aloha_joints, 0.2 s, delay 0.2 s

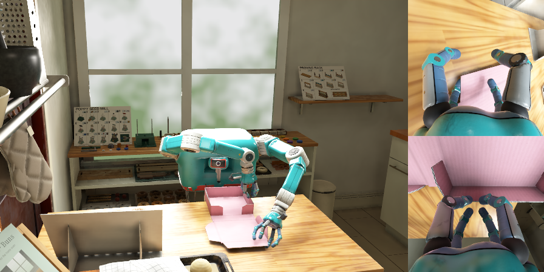R joints 119 15 -89 96 109 -62 -32, 322 117 81, 1 15 -99, -69 72 10, 20, tips 0 -17 123, 16 0 123, 0 16 123, -17 0 122. L joints 97 35 -104 59 -45 20 -29, 709 66 47, 51 -57 -64, 42 -49 76, 74, tips 0 43 123, 43 0 123, 0 -44 123, -43 0 123. Torso joints 307. Base. Camera 2077 -434 891, -95 17 -27, 17 99 2
[1.690, 0.613, -1.818, 1.036, -0.781, 0.351, -0.512, 0.58, 0.000, 0.043, 0.123, 0.043, 0.000, 0.123, 0.000, -0.044, 0.123, -0.043, 0.000, 0.123, 2.085, 0.262, -1.554, 1.683, 1.896, -1.089, -0.557, 0.16, 0.000, -0.017, 0.123, 0.016, 0.000, 0.123, 0.000, 0.016, 0.123, -0.017, 0.000, 0.122, 0.307, 0.000, 0.000, 0.000]

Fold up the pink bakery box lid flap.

[1.686, 0.611, -1.817, 1.033, -0.780, 0.352, -0.514, 0.58, 0.000, 0.043, 0.123, 0.043, 0.000, 0.123, 0.000, -0.043, 0.123, -0.044, 0.000, 0.123, 2.123, 0.370, -1.617, 1.663, 1.986, -1.112, -0.266, 0.58, 0.000, -0.043, 0.123, 0.044, 0.000, 0.123, 0.000, 0.044, 0.123, -0.043, 0.000, 0.124, 0.309, 0.000, 0.000, 0.000]
